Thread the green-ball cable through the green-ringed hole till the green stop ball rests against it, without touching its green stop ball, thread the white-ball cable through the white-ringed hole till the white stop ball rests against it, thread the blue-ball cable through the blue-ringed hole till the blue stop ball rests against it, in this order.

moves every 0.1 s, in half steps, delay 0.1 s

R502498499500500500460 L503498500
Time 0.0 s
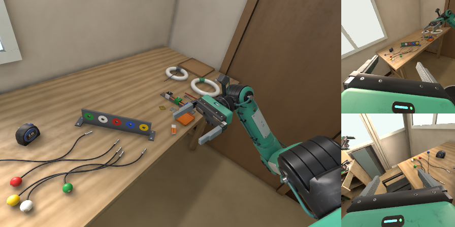C539 R530591348423530443443508581110e641637371 L494576211470517594589541521110e571633137

R485504510499508498460
R460512527495520494460
R440520538494530490460
R431524543492536488463 L502498499
R431528543491538487500
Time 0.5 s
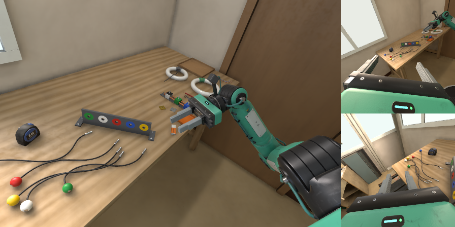C539 R521595353417533454456513589028e639636374 L494576211470518594589541521110e571633137

R434530540491540487500
R438534535492540488500
R439536531492540488500
R442538528492538488500
R445542525491538487500
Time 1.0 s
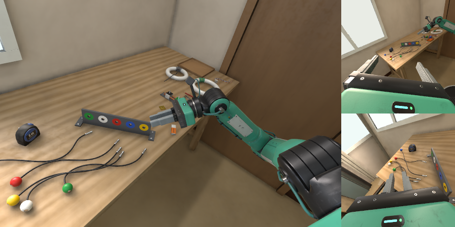C539 R505603362411539478487523596022e631632382 L494576211470518594589541521110e571633137

R452542520491540487500
R460538515492540488500
R472532511492538488500
R481526508492538488500
R485522507491538487500
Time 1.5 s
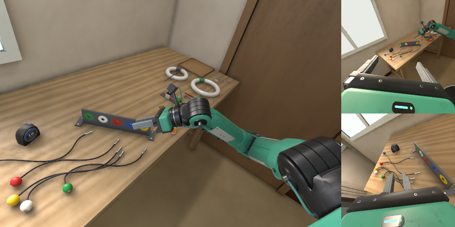C539 R493613367413549505522530593022e617637384 L494576211470518594589541521110e571633137

R487522506491538487500e435502510
R487524506491538487500e434498512
R488524505492538488500e434498509
R490524503492538488500
R490526501491536487500e431488512
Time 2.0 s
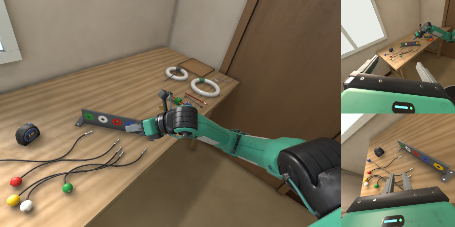C539 R488621369427560531559532574022e601638385 L494576211470518594589541521110e571633137

R490526498491536487500e434464530
R492526499491538487500e435440544
R492524499491538487500e434430546
R493526498491536487500e433430539
R493526495491536487500e434434530
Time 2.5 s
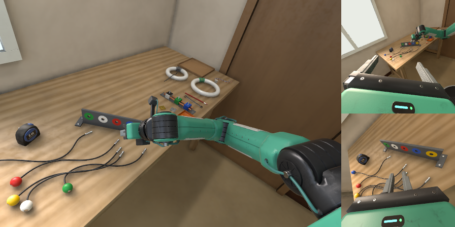C539 R485628369446570546581529551022e584628393 L494576211470518594589541521110e571633137

R495526494491538489500e433440520
R495526494491538489500e435450510
R496530493491536487500e438466501
R496528493491536487500e441476492
R497528490490536488500e441464495
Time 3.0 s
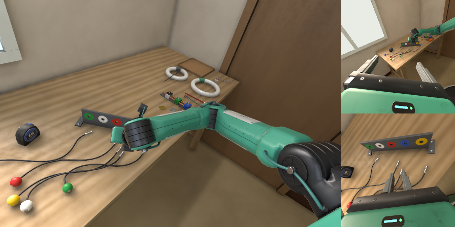C539 R483636368472579555596522519022e568614397 L494576211470518594589541521110e571633137

R497528487490538488500e443450501
R497530487490538488500e443448498
R498530486490536488500e447454493
R498530486490536488500e451464489
R500528484491538487500e456478485
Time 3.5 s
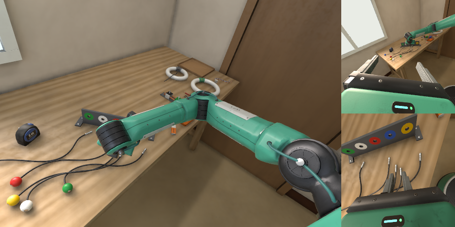C539 R482645365502585552598509481022e553603397 L494576211470518594589541521110e571633137

R499530483491536487500e458488481
R498522486492528491500e469492485
Re485498492
R503500497
hold
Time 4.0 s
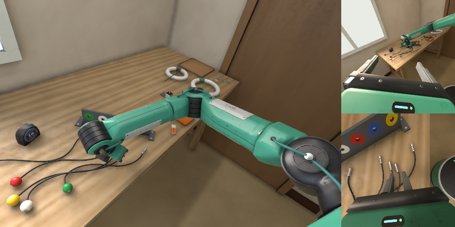C539 R481650363521587545591500459022e545598393 L494576211470518594589541521110e571633137

hold
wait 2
R506496498
hold
hold
R502496499
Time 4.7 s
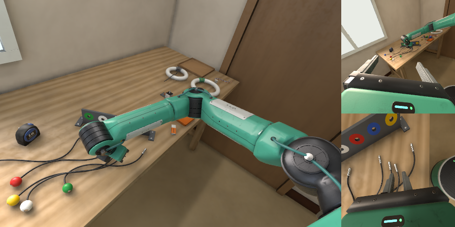C539 R482650363520587545591500459022e545598394 L494576211470518594589541521110e571633137

hold
R502502499500500500494
R502520499500504500500
R500536497502506499500
R500536497
R500528497
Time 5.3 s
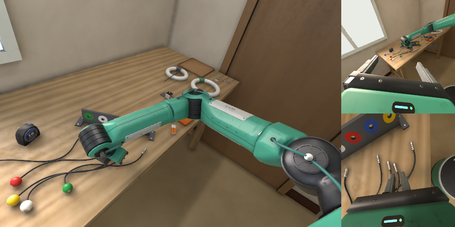C539 R482653363521587545590500457016e545600393 L494576211470518594589541521110e571633137

R502514499
hold
hold
R504496499501500502484
hold
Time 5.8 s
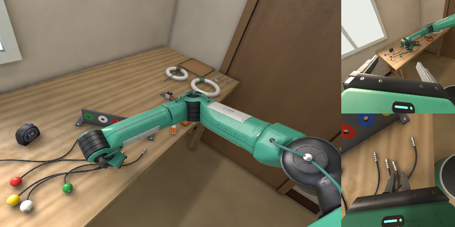C539 R481658362522587545590500456016e545602392 L494576211470518594589541521110e571633137

hold
R502498499
R500492500
R497464503500496500500
R492432506498494501500e495472507
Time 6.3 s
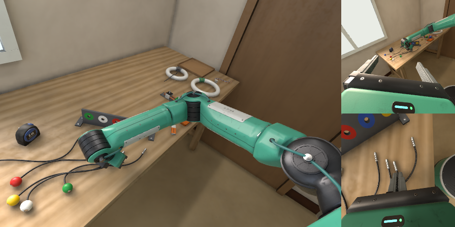C539 R481657363522586545590500457003e545602392 L494576211470518594589541521110e571633137

R486406514498492501500e489442512
R477402522500488500500e486430512
R460418539500480500500e485446505
R442442555500472500500e490470501
R434482561500466500500
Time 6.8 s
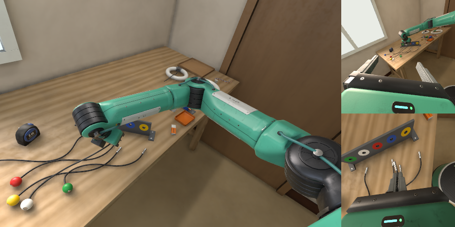C539 R475638368517587547594500466003e543589395 L494576211470517594589541521110e571633137

R436514560501466502500
R455544543501476502500
R472560526501488502500
R486568512501494502500
R494570505
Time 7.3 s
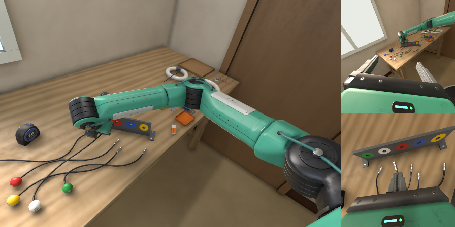C539 R461645381507587549599499488003e542589394 L494576211470518594589541521110e571633137

R498564501501498502500
R500552500
R502528499
R502506499500498500500
hold
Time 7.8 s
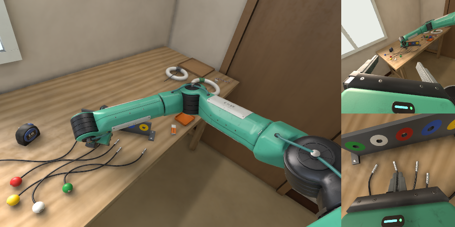C539 R460658381506587550599500489003e541594392 L494576211470518594589541521110e571633137

hold
hold
R503498500498500501522
hold
hold
hold
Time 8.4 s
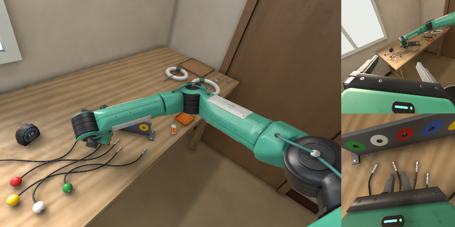C539 R460658382505587549600500490025e541593393 L494576211470518594589541521110e571633137

hold
R510478494501504502500
R523450491500508500500
R547442484500514500500
R574458476498522501500
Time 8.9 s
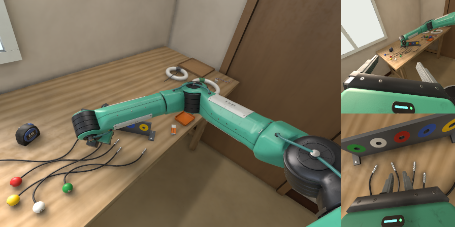C539 R462654381506587549599500488025e542592394 L494576211470518594589541521110e571633137

R596482471498528501500
R607498469497532500500
R612508468497532500500
R612510468497532500500
R596508471497528500500
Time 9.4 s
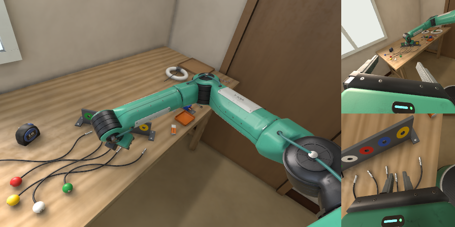C539 R486649374516588545594501465025e553585401 L494576211470518594589541521110e571633137

R574506476497522500500
R548504485499514498500
R523500493
hold
hold
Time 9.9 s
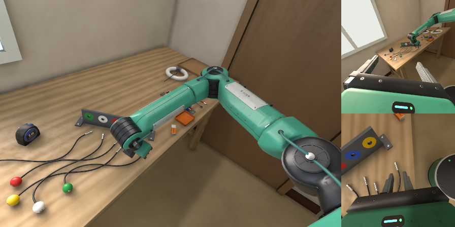C539 R502651369523588541587501450025e559580404 L494576211470518594589541521110e571633137

R500502497
R500516494499504498500
R499532493499506498500
R499536493
R499528496500502500500
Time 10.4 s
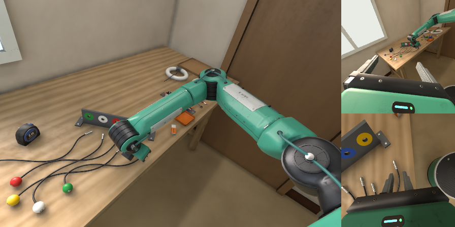C539 R502656368525588540585499448025e558582404 L494576211470518594589541521110e571633137

R502514499
hold
hold
hold
R503498497500500500474
hold
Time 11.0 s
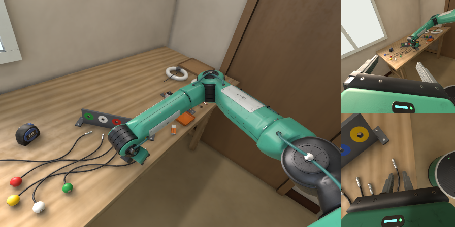C539 R501659368526588540585499447025e557584403 L494576211470518594589541521110e571633137

hold
hold
R502494499
R497470497500498500500
R490440495
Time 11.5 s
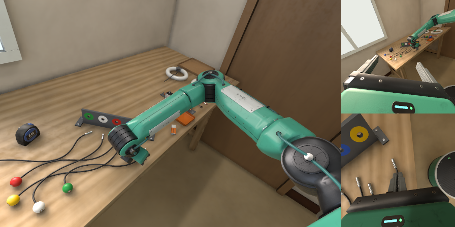C539 R502658368526588540585499447003e557584403 L494576211470518594589541521110e571633137

R485414492500496500500
R482404491500496500500
R485420492500496500500
R489444493
R492458494500498500500e488496495
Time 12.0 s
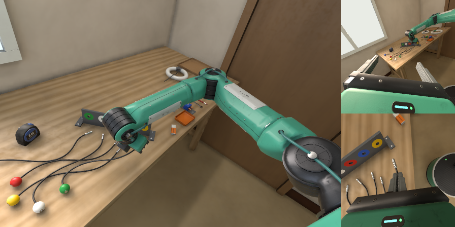C539 R497640366524588540587499450003e556581403 L494576211470518594589541521110e571633137

R490460495e488496495
R490458495501498502500e486484496
R491460492e483476496
R489460493500496500500e483470496
R489462493e483468496
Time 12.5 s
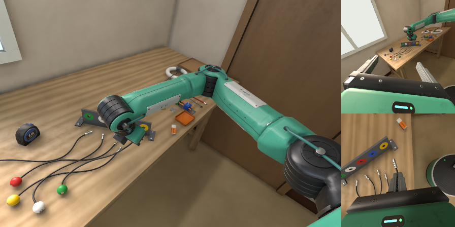C539 R495629365523588541587500451003e553578402 L494576211470518594589541521110e571633137

R489462493500498500500e484466493 Le500498500
R489460493500498500500e484466493 Le497500500
R489458493500496500500e485466492 Le497502500
R485452492501494502500e482462489
R481448490501494502500e480454486
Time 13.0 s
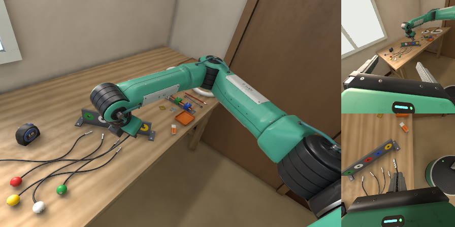C539 R491621364523588541589499454003e550569401 L494576211470518594589541521110e571633137

R480444488500494500500e480452486
R474434488500494500500e476448481
R466418484500492500500e474432475
R458408481501490502500e469422466
R452404481501490502500e465422459
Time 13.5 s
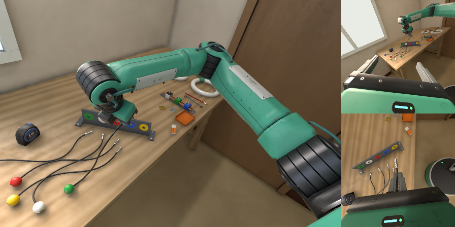C539 R484604361520588543591499459003e545555397 L494576211470518594589541521110e571633137

R443412486500490500500e465428456 L503498497
R431428493500490500500
R419446503500490503500
R413468511501492502500
R408484518501492502500
